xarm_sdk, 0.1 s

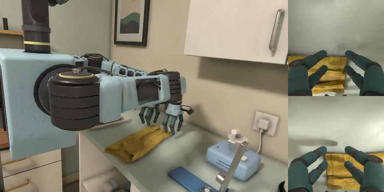R 604 -33 919, 2 0 -100, -97 -23 -2, 36, tips 18 -26 131, 19 26 131, -19 26 131, -19 -26 131. L 572 105 920, 0 0 -100, 97 22 0, 36, tips 18 26 131, 19 -26 131, -19 -26 131, -19 26 131. Base. Camera -47 -575 1288, 62 74 -25, 78 -63 8
right.set_servo_cartesian([603.7, -32.7, 919.4, -178.8, -0.2, -76.7])
right.set_gripper_position(273)
right.move_thumb(18.4, -26.3, 131.2)
right.move_index(18.6, 25.7, 131.0)
right.move_middle(-18.6, 26.0, 131.3)
right.move_ring(-18.6, -25.6, 131.4)
left.set_servo_cartesian([571.9, 104.8, 919.9, -180.0, 0.1, 102.9])
left.set_gripper_position(273)
left.move_thumb(18.4, 25.9, 130.9)
left.move_index(18.6, -26.2, 130.8)
left.move_middle(-18.6, -25.9, 131.0)
left.move_ring(-18.6, 26.0, 131.1)
base.move(0.0, 0.0, 0.0)

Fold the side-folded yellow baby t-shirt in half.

right.set_servo_cartesian([603.5, -31.6, 911.7, -178.8, -0.3, -77.1])
right.set_gripper_position(271)
right.move_thumb(18.4, -26.4, 131.2)
right.move_index(18.6, 25.8, 131.0)
right.move_middle(-18.6, 25.9, 131.2)
right.move_ring(-18.6, -25.7, 131.3)
left.set_servo_cartesian([571.8, 104.7, 911.1, -179.9, 0.1, 103.4])
left.set_gripper_position(270)
left.move_thumb(18.4, 26.0, 130.9)
left.move_index(18.6, -26.3, 130.7)
left.move_middle(-18.6, -26.0, 131.0)
left.move_ring(-18.6, 25.6, 131.0)
